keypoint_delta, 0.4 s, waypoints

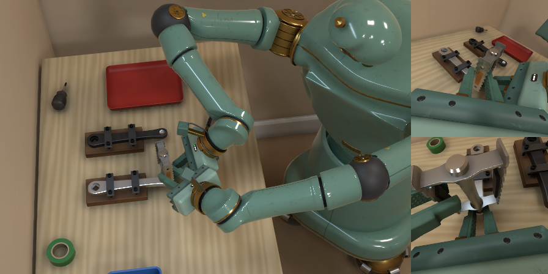R -110 1373 871, -69 70 -16, -24 -1 97, 15. L -115 1315 835, -64 38 67, 72 -1 69, 22. Camera 2216, -2 81 58, 100 2 0

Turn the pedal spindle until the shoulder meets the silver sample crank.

R501501487490498522499498512 L493502498505500503509500511
